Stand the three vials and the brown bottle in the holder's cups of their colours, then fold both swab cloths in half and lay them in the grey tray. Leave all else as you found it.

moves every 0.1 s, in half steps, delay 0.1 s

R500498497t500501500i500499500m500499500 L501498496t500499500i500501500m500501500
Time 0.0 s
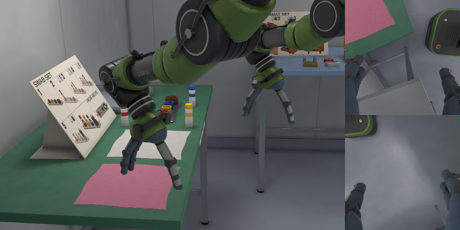C519 R569612567500600500420500560126t500425646i512574647m488574647e596530505 L484612474500600500580500440126t500575645i512426647m488426647e518523420

R494496500506492502500t500509500i500491500m500491500 L490496502504506504500t500491500i500509500m500509500
R483496507515480508500t500512500i500488500m500488500 L472494513510518509500t500488500i500512500m500512500
R474490499520460510500t500511500i500489500m500489500 L453486517513538512500t500489500i500511500m500511500
R468478482522440511500t500510499i500490499m500490499 L437474514512558513500t500489500i500511500m500511500
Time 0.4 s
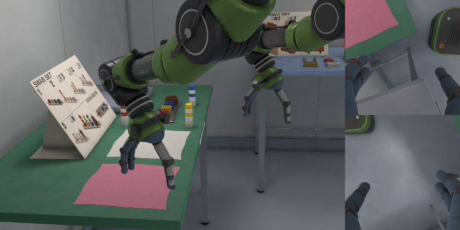C519 R567611568498600504416496555111t500435646i512563647m488563647e596531504 L481612476497600503576504435112t500565646i512436647m488436647e518523420

R470466455519426506500t500511500i500489500m500489500 L432464504508574512500t500489500i500511500m500511500
R476456428514420499500t500511500i500489500m500489500 L433458494503582511500t500489500i500511500m500511500
R484450403507418493500t500512500i500488500m500488500 L440452487499584510500t500489500i500511500m500511500
R490448387502416489500t500511500i500489500m500489500 L444450479493584507500t500489500i500511500m500511500
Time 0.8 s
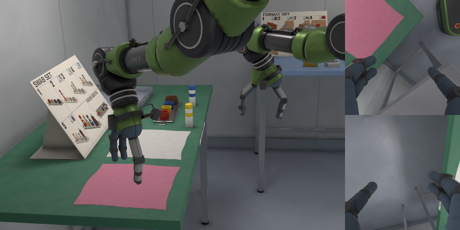C519 R562605559491599511401490508082t500450646i512549647m488549647e602541484 L468605477494599510536512407083t500551646i512451647m488451647e516521421

R495446376499416486500t500511500i500489500m500489500 L450448469489584503500t500489500i500511500m500511500
R499444365496416486500t500502500i500499500m500499500 L455444460484584500500t500489500i500511500m500511500
R503444358495416485500t500508499i500494499m500494499 L458442454483582498500t500496500i500503500m500503500
R507442351492416485500t500504500i500496500m500496500 L459440453483582495500t500487498i500510499m500510499
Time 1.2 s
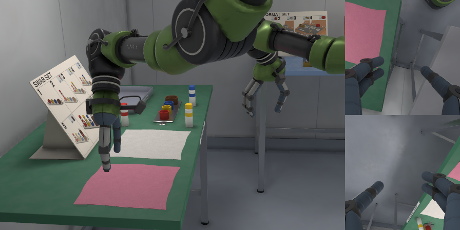C519 R561595537494600507409498459066t500458646i512541647m488541647e612547467 L459596471497600506486505401059t500539646i512462647m488462647e517524418

R507444354491416486500t500505500i500495500m500495500 L454442459487582497500t500496499i500503499m500503499
R503448364491416489500t500505500i500496500m500496500 L450446469491584498500t500488498i500510499m500510499
R499456387493424493500t500514498i500490499m500490499 L449454479497578500500t500503500i500499500m500499500
R496464414497436497500t500504500i500496500m500496500 L455464484499564501500t500504501
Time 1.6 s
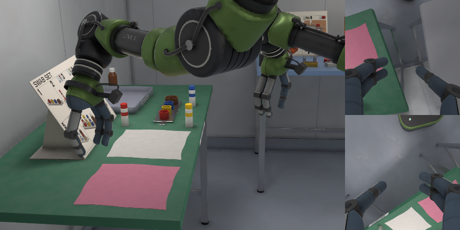C519 R562587515499600501434501425054t500465645i512536647m488536647e622548458 L452587466500600501446501416044t500530644i512469646m488469646e517526415

R497476446499458499500t500497500i500501500m500501500 L470474489499544501500
R498486472
R499496489499492501500
R501498496499498501500
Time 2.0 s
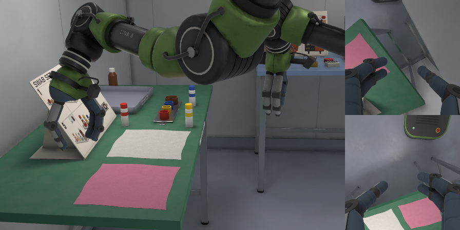C519 R561583506500600501454501411052t500465645i512534646m488534646e629548454 L447583464500600500427500432053t500535646i512466646m488466646e517528412

R501500499
L501498499
hold
hold
R503498497
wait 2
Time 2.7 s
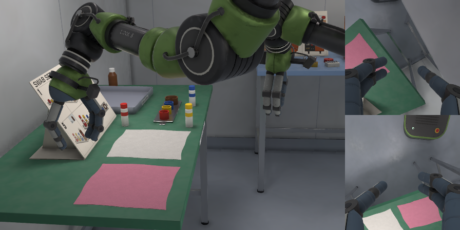C519 R561583506500600500455500411053t500464645i512535646m488535646e629548454 L447583464500600500427500431053t500536646i512466646m488466646e517528412

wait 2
B501498501
B502494502
R501500499 B503490503
B504486504
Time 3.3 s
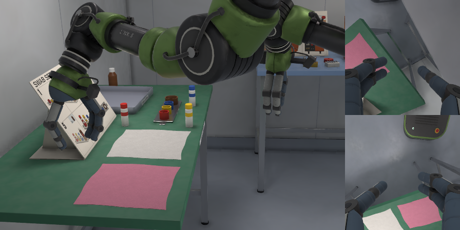C519 R561583507500600500455500411053t500464645i512535646m488535646e630548456 L447583465500600500427500431053t500536646i512466646m488466646e518528414

B506482506
B507478507
B508474508
B510470509
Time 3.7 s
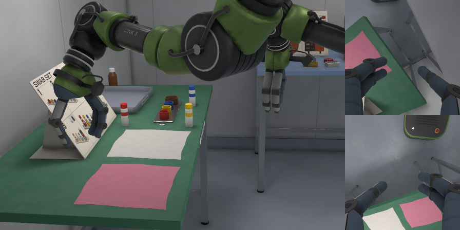C519 R562583513500600500456500410053t500464645i512535646m488535646e631548462 L448583469500600500429500430053t500536646i512466646m488466646e520528418

B511467511
B512464512
B513461513
B515457514
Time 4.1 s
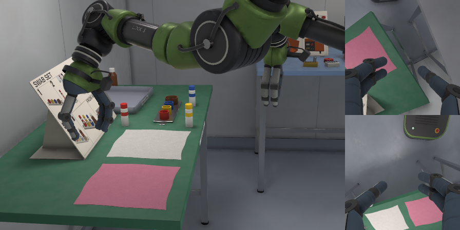C519 R563583525500600500459500409053t500464645i512535646m488535646e634548477 L451583478500600500431500428053t500536646i512466646m488466646e524528429

B515454515
B516450516
B517448516
B519445517
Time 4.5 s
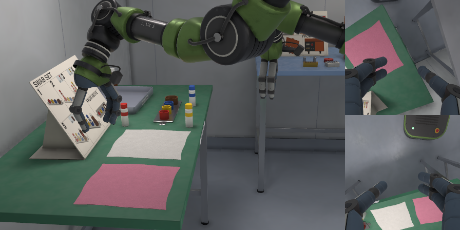C519 R564583545500600500464500407053t500464645i512535646m488535646e638548503 L454583492500600500434500425053t500536646i512466646m488466646e531528450

B520443518
B520440520
B521438520
B522436521
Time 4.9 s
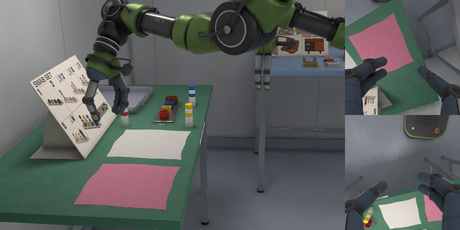C519 R564583568500600500469500405053t500464645i512535646m488535646e640548530 L458584509500600500439500421053t500536646i512466646m488466646e536528471

B522435521
B522433522
B523432522
B524430523
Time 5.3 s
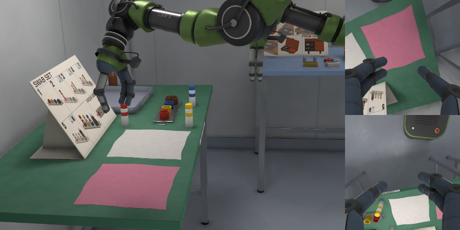C519 R563583593500600500475500403053t500464645i512535646m488535646e641548561 L460583527500600500444500417053t500536646i512466646m488466646e541528495

B524429523
B525428523
B525428523
B525428523
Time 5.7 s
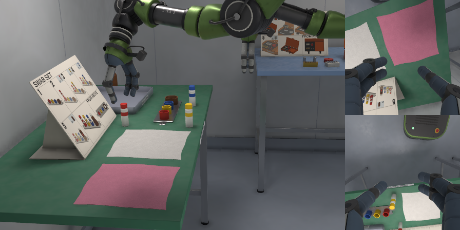C519 R560583620500600500482500402053t500464645i512535646m488535646e639548594 L462583548500600500450500414053t500536646i512466646m488466646e544528521

B524428523
B524428523
B524429523
B525429523
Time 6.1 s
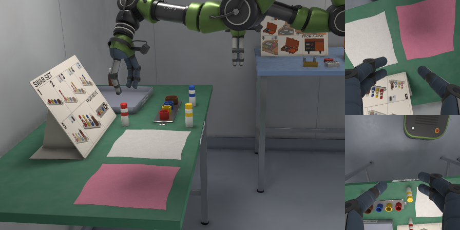C519 R555583644500600500488500401053t500464645i512535646m488535646e637548618 L462583566500600500455500411053t500536646i512466646m488466646e546528541

B524430523
B524431523
B523432522
B523433521
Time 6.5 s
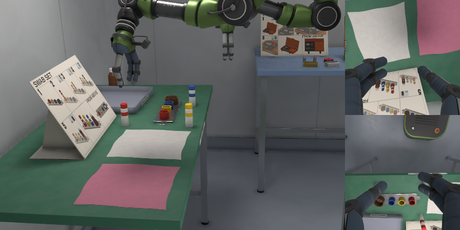C519 R547583674500600500495500400053t500464645i512535646m488535646e630548658 L460583588500600500462500408053t500536646i512466646m488466646e546528573

B522435521
B521437521
B520439520
B520441519
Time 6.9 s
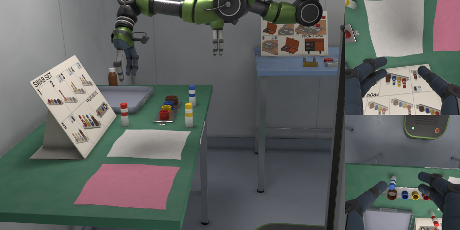C519 R541583695500600500501500400053t500464645i512535646m488535646e625548679 L458583605500600500467500406053t500536646i512466646m488466646e545528591

B520444518
B518446517
B517449516
B516452516
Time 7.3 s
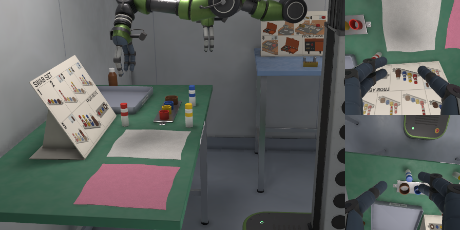C519 R532583715500600500506500400053t500464645i512535646m488535646e618548704 L455583621500600500472500404053t500536646i512466646m488466646e542528611

B515455515
B514458514
B513461512
B511465511
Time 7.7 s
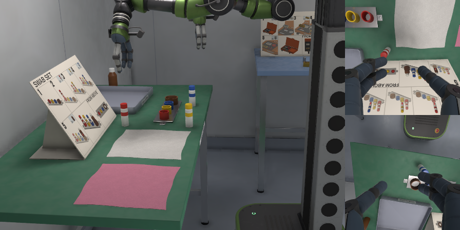C519 R524583733500600500511500401053t500464645i512535646m488535646e609548728 L452583635500600500477500403053t500536646i512466646m488466646e539528631

B510468510
B509472509
B508476508
B507480507
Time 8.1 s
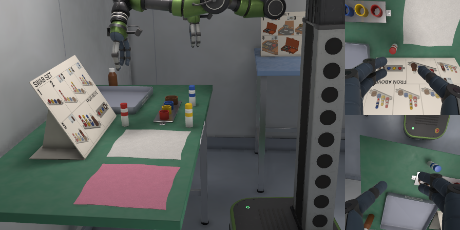C519 R520583742500600500514500401053t500464645i512535646m488535646e606548738 L449583643500600500479500402053t500536646i512466646m488466646e537528640

B506483505
B504487504
B502492503
B501496502
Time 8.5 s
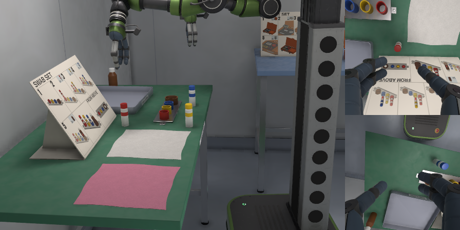C519 R516584749500600500515500401053t500464645i512535646m488535646e602548746 L448584647500600500481500402053t500536646i512466646m488466646e536528646

hold
hold
hold
hold
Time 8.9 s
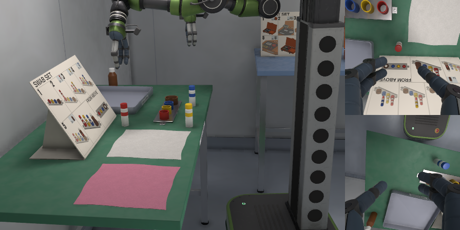C519 R516583748500600500516500401053t500464645i512535646m488535646e602548746 L448583647500600500481500402053t500536646i512466646m488466646e536528647

hold
hold
hold
hold
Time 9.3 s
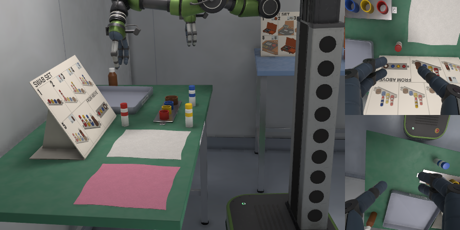C519 R516583749500600500516500401053t500464645i512535646m488535646e602548746 L448583647500600500481500402053t500536646i512466646m488466646e536528647

hold
R501502499 L501502499
R501510499e497512500 L501510499e497508500
R503524500e497526500 L503522500e497522500
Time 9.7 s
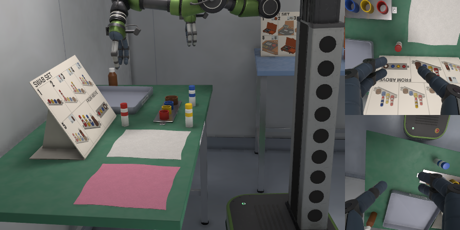C519 R516584749500600500516500401053t500464645i512535646m488535646e602548746 L448584647500600500481500402053t500536646i512466646m488466646e536528647

R503538500e497542500 L503538500e497540500
R503550500e497550500 L503550500e497548500
R503562500e500554500 L503562500e497550500
R501560499e499552499 L503560500e497550500
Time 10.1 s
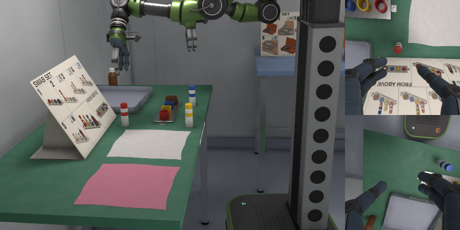C519 R516592749500600500516500401053t500464645i512535646m488535646e602555746 L448592647500600500481500402053t500536646i512466646m488466646e536536647

R501556499e499552499 L503556500e497550500
R501550499e497552500 L501550499e497550500
R503550500e497552500 L501550499e497550500
R501552501e497552500 L501550499e497550500
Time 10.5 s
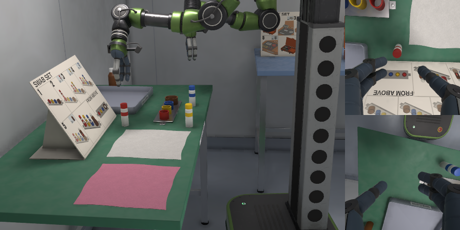C519 R516601748500600500516500401053t500464645i512535646m488535646e602562746 L448601647500600500481500402053t500536646i512466646m488466646e536543647

R501552501e497552500 L503550500e497550500
R503552500e497552500 L503550500e497550500
R501550499e497552500 L503550500e497550500
R501548499e497552500 L503548500e497550500
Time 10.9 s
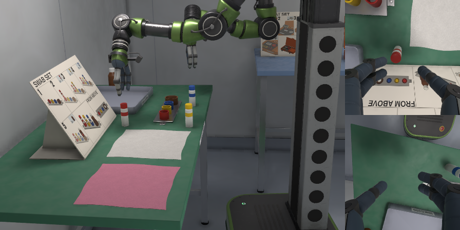C519 R516611749500600500516500401053t500464645i512535646m488535646e602573746 L448611647500600500481500402053t500536646i512466646m488466646e536554647

R501548499e496552499 L503548500e497550500
R503548500e497552500 L503548500e497550500
R503550500e497552500 L501550499e497550500
R503546500e497552500 L501546499e497550500
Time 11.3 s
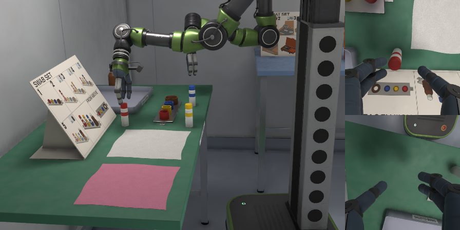C519 R516619749500600500516500401053t500464645i512535646m488535646e602580746 L448619647500600500481500402053t500536646i512466646m488466646e536561647

R503538500e496552499 L501538499e497550500
R500526500e494540498 L501524501e497536500
hold
hold
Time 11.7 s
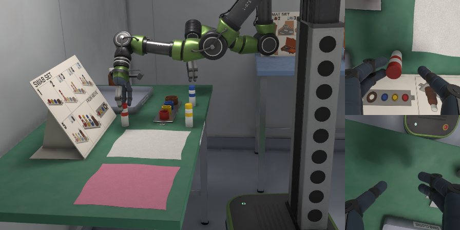C519 R516625749500600500516500401053t500464645i512535646m488535646e602589746 L448625647500600500481500402053t500536646i512466646m488465646e536570647

R503500500
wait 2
L501500499
L500494500500506500500
L499482507500520500500
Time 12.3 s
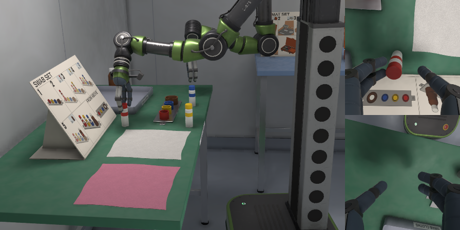C519 R516625749500600500516500401053t500464645i512535646m488535646e602589746 L448625647500600500481500402053t500536646i512466646m488465646e536570647

L498464514500538500500
L496448523500558500500
L493444526500566500500
L493458523500562500500
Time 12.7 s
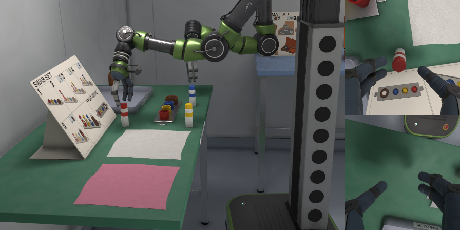C519 R516625749500600500516500401053t500464645i512535646m488535646e602589746 L447618651500600500454500411053t500536646i512466646m488465646e538572647

L495474517500546500500
L496490510501526501500
L499496504
hold
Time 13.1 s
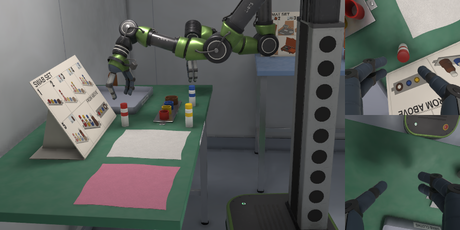C519 R516625749500600500516500401053t500464645i512535646m488535646e602589746 L446615653500600500437500423053t500536646i512466646m488465646e540573647

hold
hold
hold
L504498498
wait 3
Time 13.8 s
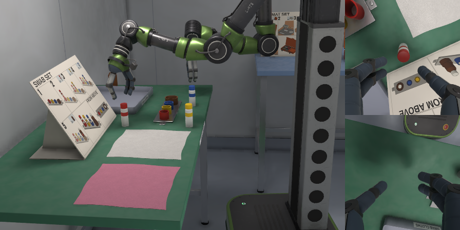C519 R516625749500600500516500401053t500464645i512535646m488535646e602589746 L446615653500600500436500423053t500536646i512466646m488465646e540573647

L505504491t500497500i500502501m500502501
L508512485t500495500i500505501m500505501
L507520483t500495500i500505500m500505500
L505526488t500495500i500506500m500506500
